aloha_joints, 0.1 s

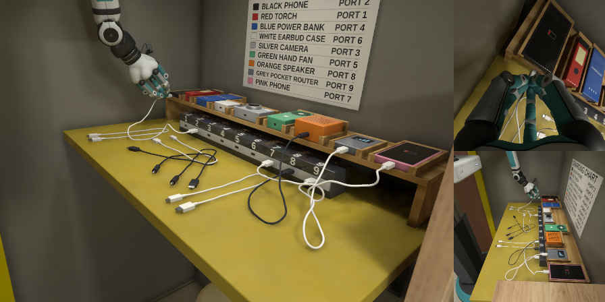R joints -48 66 97 -113 33 -94, 556 371 113, 67 0 -75, -25 -94 -22, 7, tips 0 -13 146, 8 -3 144, 5 9 145, -3 10 145, -8 -4 145. Torso joints 964. Base. Camera 28 -582 300, 62 71 -34, 77 -64 5
[-0.846, 1.154, 1.693, -1.964, 0.572, -1.645, 0.04, 0.000, -0.013, 0.146, 0.008, -0.003, 0.144, 0.005, 0.009, 0.145, -0.003, 0.010, 0.145, -0.008, -0.004, 0.145, 0.964, 0.000, 0.000, 0.000]

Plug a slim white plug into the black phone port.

[-0.843, 1.154, 1.688, -1.958, 0.561, -1.652, 0.00, 0.000, -0.008, 0.143, 0.004, -0.001, 0.142, 0.002, 0.002, 0.141, -0.003, 0.004, 0.142, -0.002, 0.000, 0.141, 0.964, 0.000, 0.000, 0.000]
